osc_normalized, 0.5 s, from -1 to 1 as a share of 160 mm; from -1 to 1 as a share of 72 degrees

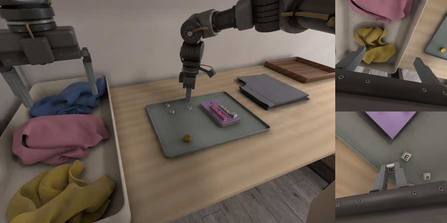R 567 -496 39, 0 -1 -100, -55 83 -1, 17. L 550 -35 252, 0 0 -100, -36 -93 0, 110. Camera 192 21 423, 56 -58 -59, -71 -70 1

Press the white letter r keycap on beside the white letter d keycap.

[-0.391, -0.078, 0.180, 0.003, -0.001, 0.608, 1.00, 0.000, 0.000, 0.000, 0.000, 0.000, 0.000, -1.00]
